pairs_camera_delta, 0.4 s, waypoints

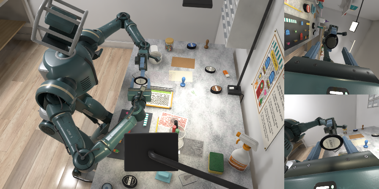R -7 -68 1230, 6 -73 68, 100 3 -5, 69. L 0 -116 1271, -6 74 -67, -2 -67 -74, 72. Base. Camera 1086, -2 -68 -73

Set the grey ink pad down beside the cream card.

R: grip=-7 | L: position x=-4 y=+33 z=-29 rotation rx=-1.1 ry=+0.0 rz=-0.6 | base forward=+0 left=+0 turn_left=+0.0
